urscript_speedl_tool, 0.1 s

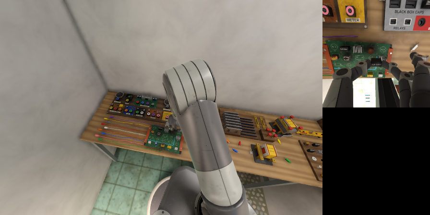R 104 812 406, 3 100 -1, 97 -3 -23, 24, tips 0 -25 175, 30 99 174, 0 23 177, -30 107 171. Base. Head 26 53. Camera 930, 0 80 59, 100 0 0

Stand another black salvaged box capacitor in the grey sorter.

speedl(in_tool([0.265, 0.090, 0.003, 0.00, 0.02, -0.06]), a=5)
rq_move(239)
set_thumb([0.000, 0.000, 0.000])
set_index([0.000, 0.000, 0.000])
set_middle([0.000, 0.000, 0.000])
set_ring([0.000, 0.000, 0.000])
set_base([0.000, 0.000, 0.00])
set_head([0.00, 0.00])
